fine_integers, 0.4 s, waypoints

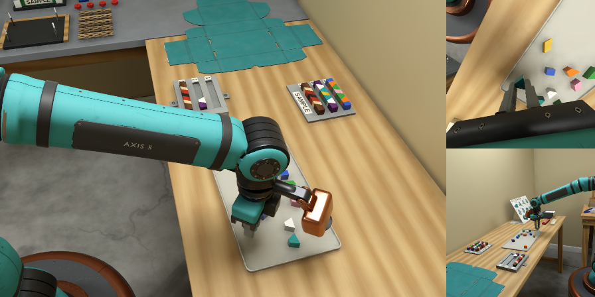R 522 -261 64, -1 -1 -100, 89 46 -2, 18. Camera 215 -580 758, 41 55 -73, 80 -60 0
52234,-26074,6429,-16228,-26816,256,1800

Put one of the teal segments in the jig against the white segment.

56901,-13779,7508,-7217,-30418,789,1309
